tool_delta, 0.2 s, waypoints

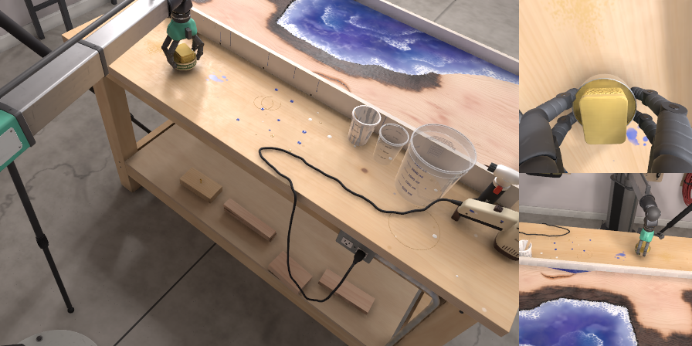R -181 911 1195, 0 100 0, 81 0 58, 72, tips 19 -45 146, 18 43 146, -18 42 146, -18 -46 147. Camera 1870, 7 79 61, 100 -9 0

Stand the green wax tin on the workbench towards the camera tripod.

R552482500500501515485t500515498i500475496m500475496r500529495
